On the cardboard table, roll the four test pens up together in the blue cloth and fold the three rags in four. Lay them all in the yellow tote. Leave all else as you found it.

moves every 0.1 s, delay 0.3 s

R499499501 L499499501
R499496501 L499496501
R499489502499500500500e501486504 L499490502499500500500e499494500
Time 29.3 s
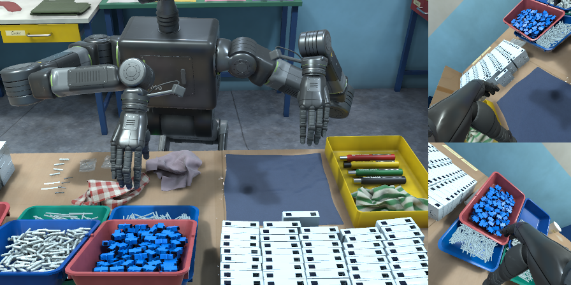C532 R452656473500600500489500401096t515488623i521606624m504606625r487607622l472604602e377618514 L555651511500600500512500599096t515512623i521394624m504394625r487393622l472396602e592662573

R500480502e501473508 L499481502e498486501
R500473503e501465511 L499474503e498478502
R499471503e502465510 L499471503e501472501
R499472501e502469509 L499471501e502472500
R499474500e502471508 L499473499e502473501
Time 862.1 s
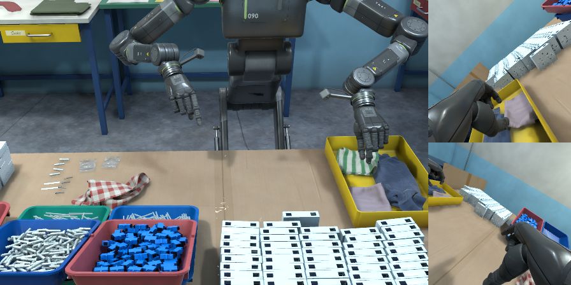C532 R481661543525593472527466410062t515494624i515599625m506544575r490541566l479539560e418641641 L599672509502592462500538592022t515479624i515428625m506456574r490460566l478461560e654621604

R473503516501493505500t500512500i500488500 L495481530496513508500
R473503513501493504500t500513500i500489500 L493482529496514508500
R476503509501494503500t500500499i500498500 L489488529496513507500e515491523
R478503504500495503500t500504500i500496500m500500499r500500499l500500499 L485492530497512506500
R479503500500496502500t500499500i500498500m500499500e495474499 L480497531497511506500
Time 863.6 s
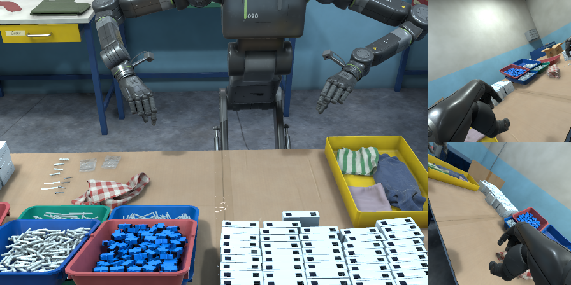C532 R444666551518596479555473421025t515519624i515574625m506544574r490540566l479539559e405614653 L572659559445575463537561570024t515480624i515427625m506456574r490460566l478461560e671622636

R481502497500497502500e501504497 L479499529497511505500
R488501498e501503498 L486499519498507504500
R496501499500499500500e500501499 L495500507
Re500499500
hold
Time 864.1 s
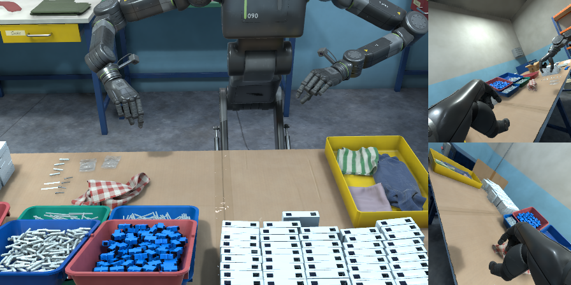C532 R436668550517597480560474424025t515519624i515574625m506544574r490540566l479539559e406618653 L563659572434569470543567561024t515480624i515427625m506456574r490460566l478461560e669630643

hold
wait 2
R500500499
L501500499
hold
hold
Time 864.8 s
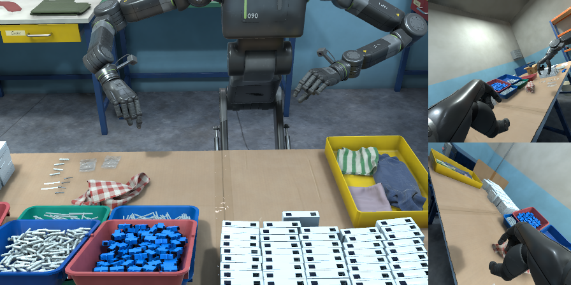C532 R436668550517596480560474425025t515519624i515574625m506544574r490540566l479539559e406617652 L563658572434569470542567561024t515480624i515427625m506456574r490460566l478461560e669631643

hold
B500498502
B499491507
B498481515
R498500499 B498470524
R496501499500500500500 B497460532
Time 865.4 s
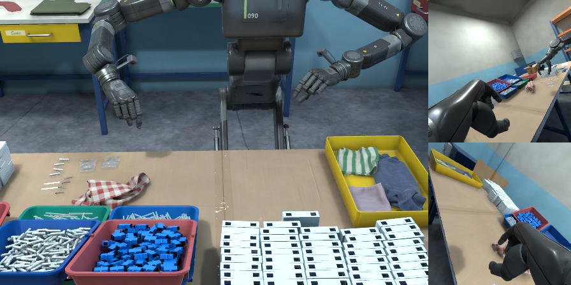C532 R436668549517597480561474425025t515519624i515574625m506544574r490540566l479539559e405618651 L563658572434568470542567561024t515480624i515427625m506456574r490460566l478461560e667631644

R497501499 B497451539
B496445544
B496441547
B496437550
B497436551
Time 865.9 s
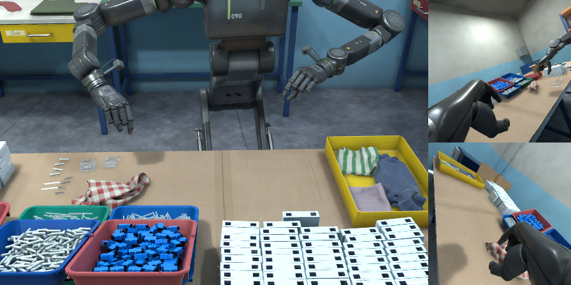C532 R428668538519597482569474433025t515519624i515574625m506544574r490540566l479539559e385617636 L551658576438569462535567565024t515480624i515427625m506456574r490460566l478461560e647631660

B497437551
B497441548
B497445545
B497452539
B497460532
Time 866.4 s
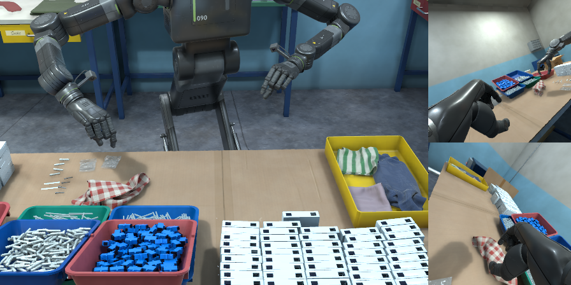C532 R418668519522597486580474446025t515519624i515574625m506544574r490540566l479539559e360617608 L533658579446569452522567571024t515480624i515427625m506456574r490460566l478461560e613631679

B498469524
B498479517
B499490508
hold
hold
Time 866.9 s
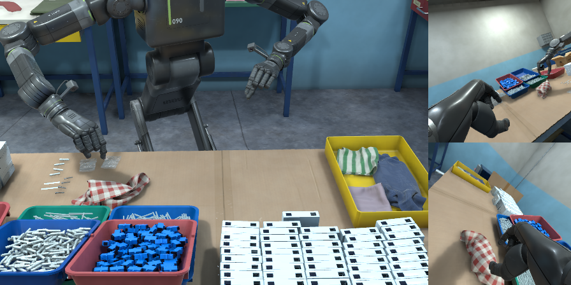C532 R415668507523597488586474455025t515519624i515574625m506544574r490540566l479539559e347617589 L522658579451569446514567573024t515480624i515427625m506456574r490460566l478461560e590631687

hold
hold
hold
hold
hold
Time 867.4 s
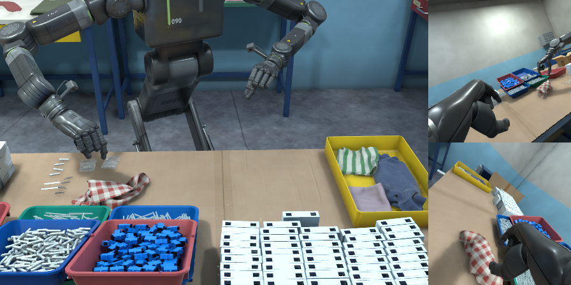C532 R416668507523597488586474456025t515519624i515574625m506544574r490540566l479539559e347617588 L523658579451569446514567573024t515480624i515427625m506456574r490460566l478461560e590631687

hold
hold
R499500499
R494502495
R488505490499499499500
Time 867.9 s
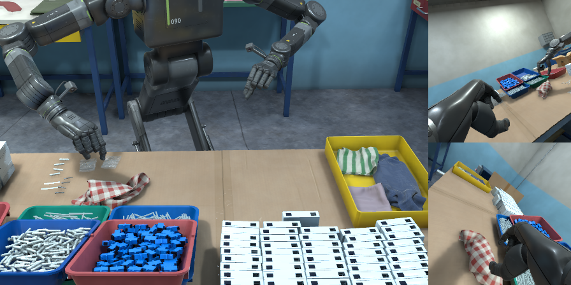C532 R415668507523597488586474456025t515519624i515574625m506544574r490540566l479539559e347617588 L523658579451569446514567573024t515480624i515427625m506456574r490460566l478461560e590631687

R483509485499499498500
R480512483499498496500
R480514483499496494500
R484517485498494493500
R491517487497493491500
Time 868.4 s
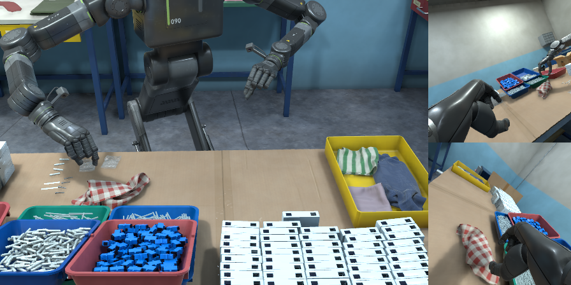C532 R407672501527595487586470458025t515519624i515574625m506544574r490540566l479539559e349624588 L522658579451569446514567573024t515480624i515427625m506456574r490460566l478461560e590631687

R498516490496493490500
R503512493496493489500
R506510495496493490500e519513488
R507506496496495492500
R506503497497497496500
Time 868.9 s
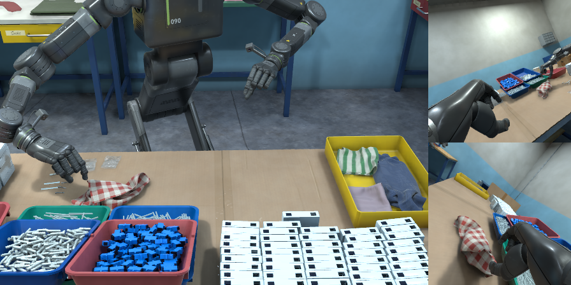C532 R405680496546588486583452471025t515519624i515574625m506544574r490540566l479539559e360637582 L522658579451569446514567573024t515480624i515427625m506456574r490460566l478461560e590631687

hold
hold
hold
hold
R505499496500500499500t499502500i500498500
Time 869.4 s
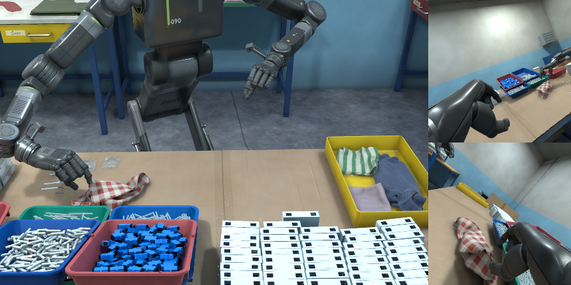C532 R407681495551585485581447476025t515519624i515574625m506544574r490540566l479539559e364640579 L523658579451569446514567573024t515480624i515427625m506456574r490460566l478461560e590631687

R509499491499501498500t500503500
R513501487499501497500t500508499i501492499m500500498r500500498l500500499
R514503487499502497500t500499500i500499500m500499500r500500499l500500501
R513506488499502497500t500505499i500494499m500500499l501500500
R510510490499503497500t500499501i500501501m500500501r500500501l500500501
R507512494t500504500i500496500
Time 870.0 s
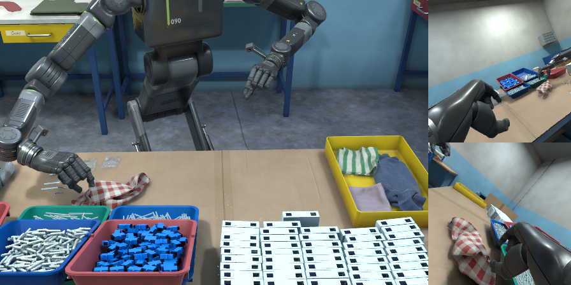C532 R412682489554582483579443475019t515523624i515570625m506543573r490540565l479539559e369641575 L523658579451569446514567573024t515480624i515427625m506456574r490460566l478461560e590631687

R505513497t500499501i500502501
R503512500
R503511501
R503508502t500499500
R503505502
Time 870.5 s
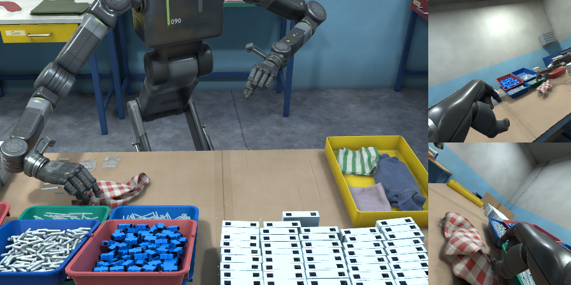C532 R415688487556581481577441474018t515524624i515570626m506543574r490540566l478539560e375644572 L523658579451569446514567573024t515480624i515427625m506456574r490460566l478461560e590631687

R501502501
hold
hold
hold
hold
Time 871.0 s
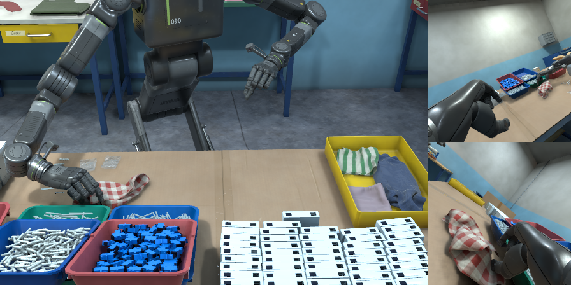C532 R415691488556581481577441474019t515523625i515570626m506543574r490540566l478539560e376645572 L523658579451569446514567573024t515480624i515427625m506456574r490460566l478461560e590631687

hold
hold
R500498501
hold
R500499500
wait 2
R503500501500497500500t500502500i500498500
R504499502500494500500t500503500i500497500
R505498504500492500500t500505499i500494499
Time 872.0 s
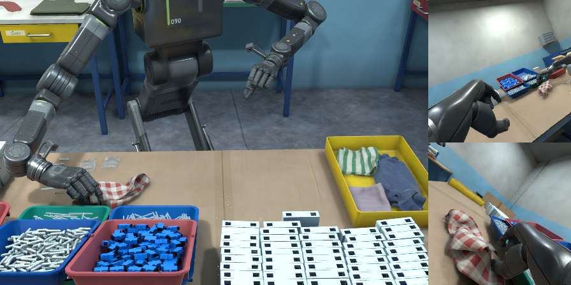C532 R415691488555581481577441474019t515523625i515570626m506543574r490540566l478539560e376645572 L523658579451569446514567573024t515480624i515427625m506456574r490460566l478461560e590631687

R504496505500492500500t500502500i500496500
R503496505500493500500t500502499i500496499
R501496505500495500500t501508499i501492498m500500498r500501498l501500498
Rt500499500i500499500m500500501r500501500l501500500
R500498502500499500500t500504499i500495499m500500499r500500499l501500499
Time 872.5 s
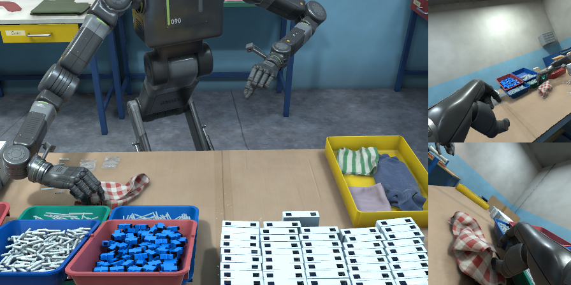C532 R417690489557581487579441482012t515527624i516565626m506543574r490540566l478539560e379643568 L523658579451569446514567573024t515480624i515427625m506456574r490460566l478461560e590631687

Rt499498501i499504501m500500501r500500501l500500501
hold
Rr500500501
Rt500499500
Rt500502500i500499500
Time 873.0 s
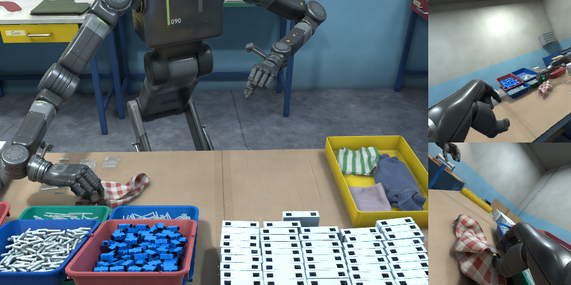C532 R417689490558581489580441485009t515530624i516563625m506543574r490540566l479539559e379642567 L523658579451569446514567573024t515480624i515427625m506456574r490460566l478461560e590631687

R500500500t500504499i500497499
Rt500501500i500499500
R499501501t500502500i500498500
R498501501t500503499i500497499r500500499l500500499
R498501501t500500501i499500500r499500500l500499500
R498501501t500503500i500497500r499500500
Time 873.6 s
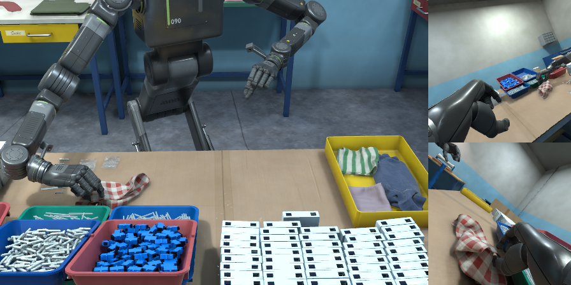C532 R417690491558581489580441485006t515532624i516562625m506543574r490540566l479539560e380642567 L523658579451569446514567573024t515480624i515427625m506456574r490460566l478461560e590631687

Rt500503501i500498501r500500501
Rt500505500i500496501l501500500
Rt500505500i500496500
Rt500505500i501494500
Rt500505500i501494500
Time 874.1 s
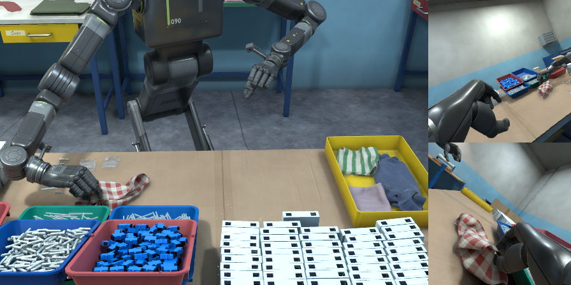C532 R416690491558581489579441485000t515536625i516558626m506543574r490540566l479539560e380642567 L523658579451569446514567573024t515480624i515427625m506456574r490460566l478461560e590631687

Rt500505500i501494500
Rt500507499i501493498
R500499500t500508499i501492498
Rt500508498r500500499
Rt501513495i502487496m500500498r500500497l500501498
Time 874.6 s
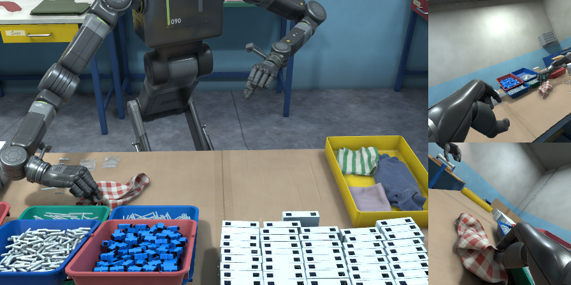C532 R416690491558581489579441485000t515538626i516554626m506543574r490540566l479539560e380642567 L523658579451569446514567573024t515480624i515427625m506456574r490460566l478461560e590631687

Rt502518493i503482493m500500497l500500497
Rm500500497r500500497l501500497
Rm500500497r500500497l501500497
Rm500500497r500500497
Rm500500497r500500497l500500498
Rm500500497r500500497l500500498
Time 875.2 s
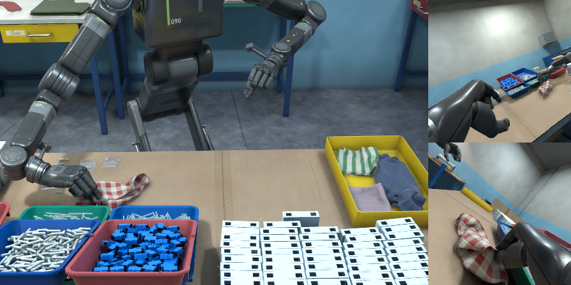C532 R416690491558581489579441485000t515538626i516553626m506543571r490540563l479539556e380642567 L523658579451569446514567573024t515480624i515427625m506456574r490460566l478461560e590631687

Rm500500497l500500498
Rm500500497r500501497l500501498
Rm500500497
Rm500501498l500501499
R502495501500501500500m500501498r500501499l500501499
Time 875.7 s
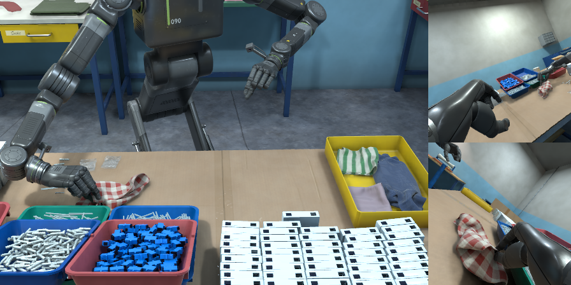C532 R416690491558581489579441485000t515538626i516553626m506544566r490540559l479539553e380642567 L523658579451569446514567573024t515480624i515427625m506456574r490460566l478461560e590631687

R505486503500503500500
R507477506500505499500m500501499r499501499l500501499e475503523
R509472507500506499500r499501499
R510472508500506499500
R512473507500506499500r500501499
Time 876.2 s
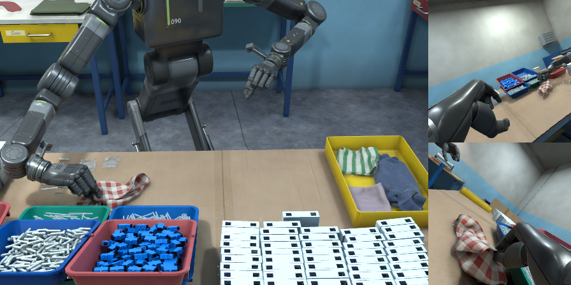C532 R417687491558581488579441483000t515538626i516553626m506545563r490542557l478541551e374643572 L523658578451569446514567573024t515480624i515427625m506456574r490460566l478461560e590631687

R513473507500507499500
R514474507500507499500
R515474507500507500500
R515475506500507500500
R515474506499507500500e484489510
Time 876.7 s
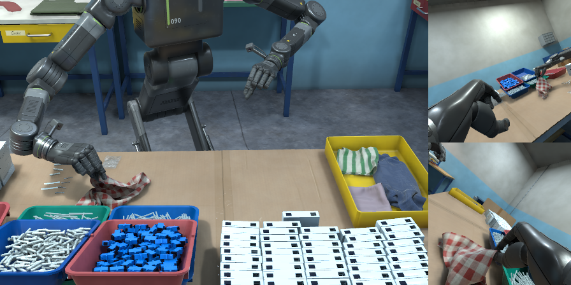C532 R422673495557580481576440474000t515538626i516553626m506545563r490543556l478542551e364642583 L523658579451569446514567573024t515480624i515427625m506456574r490460566l478461560e590631687

R515475507500507500500e484486508
R516475507500507499500e486485505
R517476507501506499500
R518477507501505500500
R518477507501505500500
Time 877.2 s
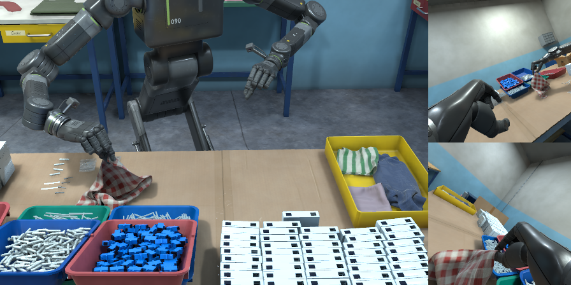C532 R430661498554580474572441465000t515538626i516553626m506545563r490543556l478542551e356636587 L523658579451569446514567573024t515480624i515427625m506456574r490460566l478461560e590631687

R519477506501505500500
R519478506502504499500
R519477506502504499500
R518477507501505500500
R515480506501504500500
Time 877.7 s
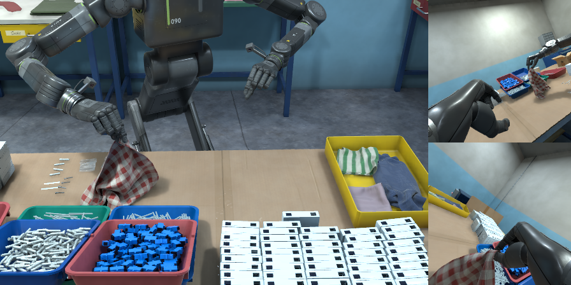C532 R440648501551581471568441456000t515538626i516553626m506545563r490543556l478542551e351624585 L523658579451569446514567573024t515480624i515427625m506456574r490460566l478461560e590631687

R509489504e497476493
Re499490497
hold
R500499499
R500499499500501500500
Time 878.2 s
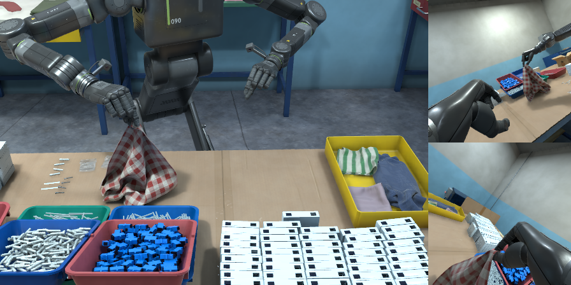C532 R445641503550581470565442452000t515538626i516553626m506545563r490543556l478542551e348610581 L523658579451569446514567573024t515480624i515427625m506456574r490460566l478461560e590631687

R501499500
hold
hold
hold
hold
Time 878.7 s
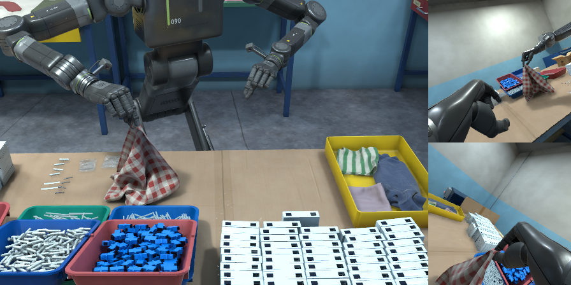C532 R445641503550581469565441451000t515538626i516553626m506545563r490543556l478542551e348609581 L523658579451569446514567573024t515480624i515427625m506456574r490460566l478461560e590631687

hold
hold
hold
hold
hold
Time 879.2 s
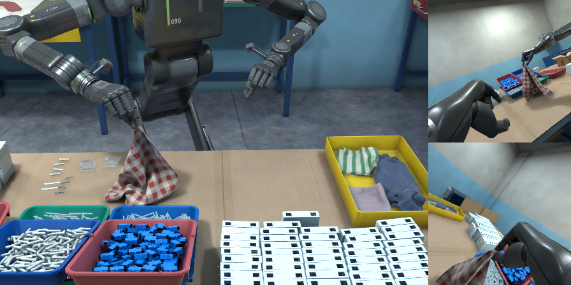C532 R445641503550581469565441451000t515538626i516553626m506545563r490543556l478542551e348609581 L523658579451569446514567573024t515480624i515427625m506456574r490460566l478461560e590631687

hold
hold
hold
hold
hold
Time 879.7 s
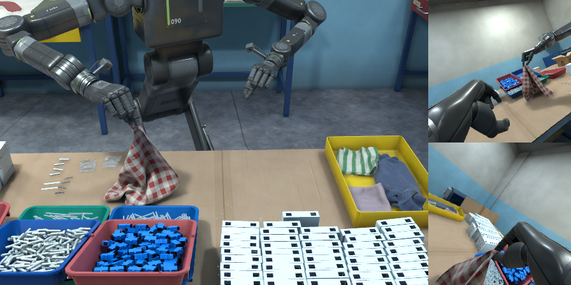C532 R445641503550581469565441451000t515538626i516553626m506545563r490543556l478542551e348609581 L523658579451569446514567573024t515480624i515427625m506456574r490460566l478461560e590631687

hold
hold
hold
hold
hold
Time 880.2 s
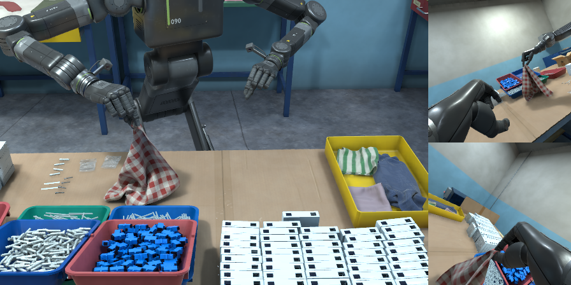C532 R445641503550581469565441451000t515538626i516553626m506545563r490543556l478542551e348609581 L523658579451569446514567573024t515480624i515427625m506456574r490460566l478461560e590631687

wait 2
R510496501500501500500
R519493503500503499500e506506493
R526489505499504498500
R527490505499504498500
R526489505499505498500
R525488505499505498500
R523486506500505499500
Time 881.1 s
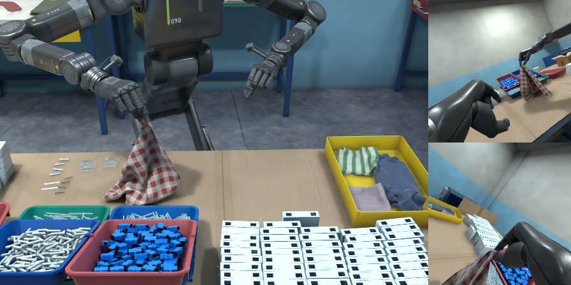C532 R454637505550580466562440449000t515538626i516553626m506545563r490543556l478542551e352616578 L523658579451569446514567573024t515480624i515427625m506456574r490460566l478461560e590631687

R522484507502504500500
R522484509
R521483510502502501500
R519483510503502501500
R518481511503502501500
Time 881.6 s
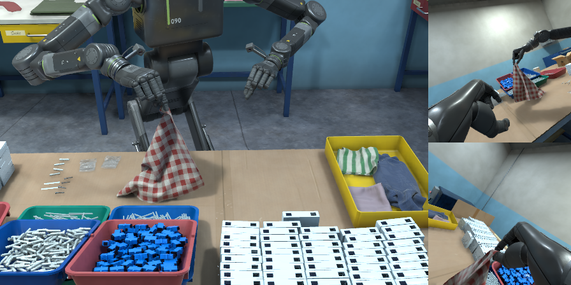C532 R466630508549579464557440444000t515538626i516553626m506545563r490543556l478542551e363632573 L523658579451569446514567573024t515480624i515427625m506456574r490460566l478461560e590631687

R516481512504501502500
R513479513506500504500
R510478514507499505500
R508477515507499505500
R508477516507499504500
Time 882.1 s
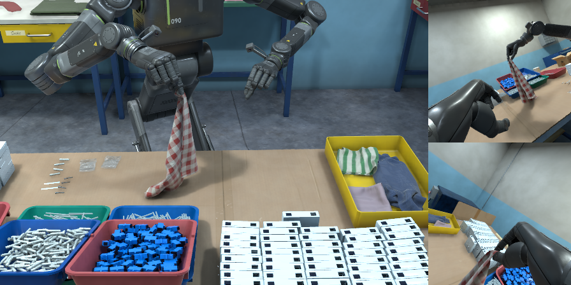C532 R475621514545584468557446438000t515538626i516553626m506545563r490543556l478542551e374633564 L523658579451569446514567573024t515480624i515427625m506456574r490460566l478461560e590631687

R508477515506499504500
R505484510504499503500
hold
R500499501
hold
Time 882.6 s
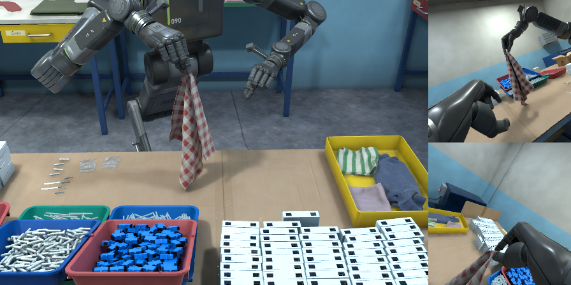C532 R479611521539589478562457434000t515538626i516553626m506545563r490543556l478542551e383627555 L523658579451569446514567573024t515480624i515427625m506456574r490460566l478461560e590631687

hold
hold
hold
hold
hold
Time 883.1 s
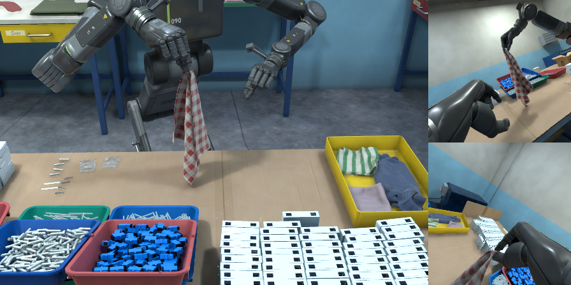C532 R479610521539590479562457434000t515538626i516553626m506545563r490543556l478542551e383627555 L523658579451569446514567573024t515480624i515427625m506456574r490460566l478461560e590631687

hold
hold
hold
hold
hold
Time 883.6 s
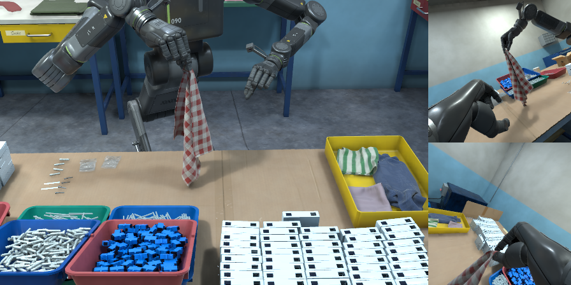C532 R479611521539590479562457434000t515538626i516553626m506545563r490543556l478542551e383627555 L523658579451569446514567573024t515480624i515427625m506456574r490460566l478461560e590631687

hold
hold
hold
hold
hold
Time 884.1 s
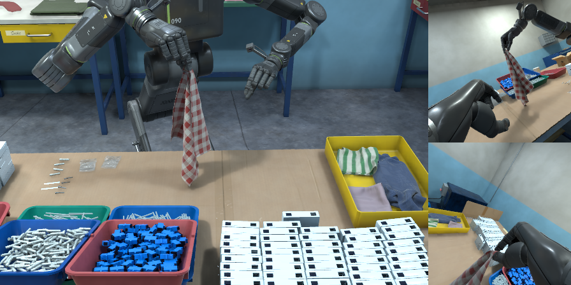C532 R479611521539590479562457434000t515538626i516553626m506545563r490543556l478542551e383627555 L523658579451569446514567573024t515480624i515427625m506456574r490460566l478461560e590631687

hold
hold
hold
hold
hold
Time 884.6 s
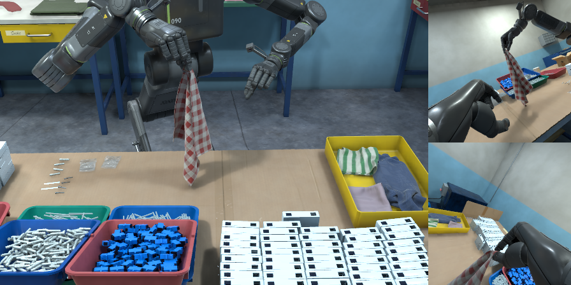C532 R479611521539590479562457434000t515538626i516553626m506545563r490543556l478542551e383627555 L523658579451569446514567573024t515480624i515427625m506456574r490460566l478461560e590631687

hold
hold
hold
hold
hold
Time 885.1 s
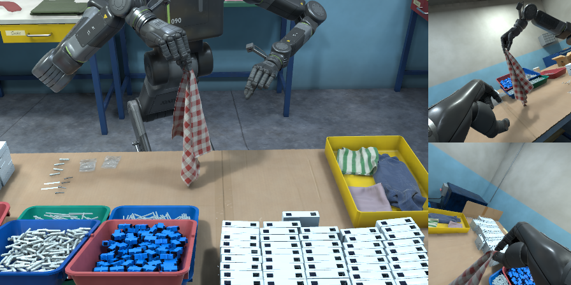C532 R479611521539590479562457434000t515538626i516553626m506545563r490543556l478542551e383627555 L523658579451569446514567573024t515480624i515427625m506456574r490460566l478461560e590631687

hold
hold
hold
hold
hold
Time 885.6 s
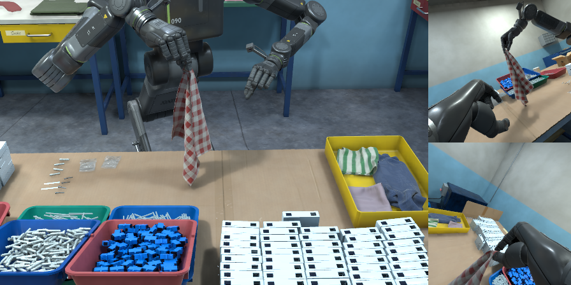C532 R479611521539590479562457434000t515538626i516553626m506545563r490543556l478542551e383627555 L523658579451569446514567573024t515480624i515427625m506456574r490460566l478461560e590631687

hold
hold
hold
hold
hold
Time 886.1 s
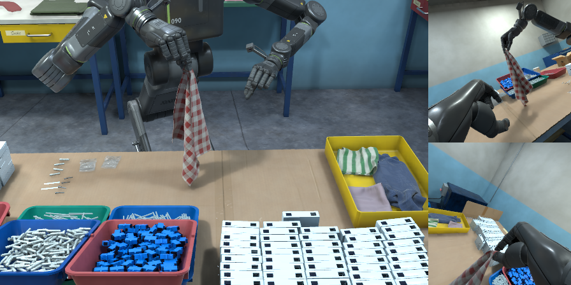C532 R479611521539590479562457434000t515538626i516553626m506545563r490543556l478542551e383627555 L523658579451569446514567573024t515480624i515427625m506456574r490460566l478461560e590631687

hold
hold
hold
hold
hold
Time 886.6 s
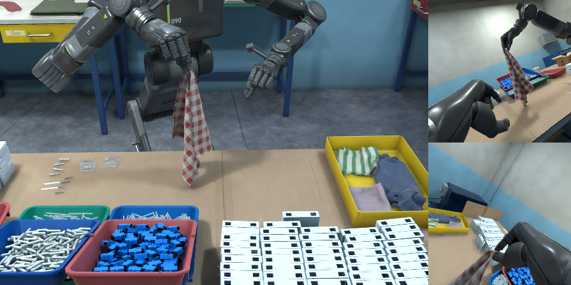C532 R479611521539590479562457434000t515538626i516553626m506545563r490543556l478542551e383627555 L523658579451569446514567573024t515480624i515427625m506456574r490460566l478461560e590631687

R500498503500495500500 L501499493503504502500t501498500i500501500
R501496506501491500500 L502498486507507505500t501494499i500505499m500500499r500500499l501500499
R501495506501488500500 L504497481509508506500t500499500i499501500m500500501r500499500l501500500
R501495506500488500500 L504498482509508506500m500500501r500500501
R501495507500487500500 L504498483509509506500i500498501m500500501r500500501
R501494509500487500500 L504498484509508506500
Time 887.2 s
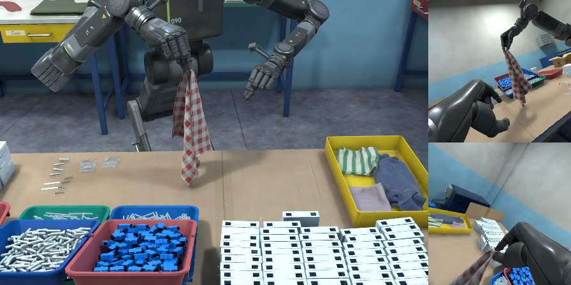C532 R479610523541590482567458439000t515538626i516553626m506545563r490543556l478542551e382626555 L523658575445569453516563576019t515477624i515429625m506456574r490460566l479461559e594625678

R501494509500487500500 L504497483509508506500
R501494508500488500500 L503497483508508505500
R501495508500488500500 L503497483508509505500
R501495508500488500500 L503498483509508506500
R501495508501487500500 L502499483509508506500
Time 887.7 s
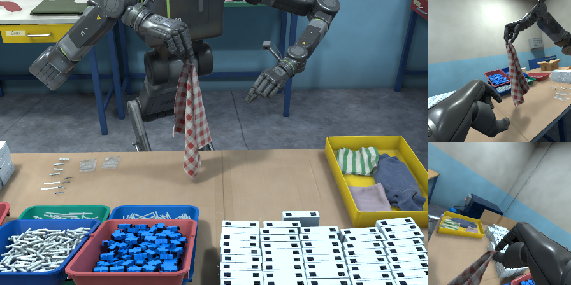C532 R480607527543590492579458456000t515538626i516553626m506545563r490543556l478542551e381625554 L525658567432569473521553582022t515479624i515427626m506457575r490460566l479461560e597617663

R501496508501487500500 L500499483508508505500
R501496509500487500500 L498499484508507505500
R501497510500487500500 L495499485508505505500
R501498510500487500500 L493500486507504505500
R501498510500487499500 L492501486507505505500
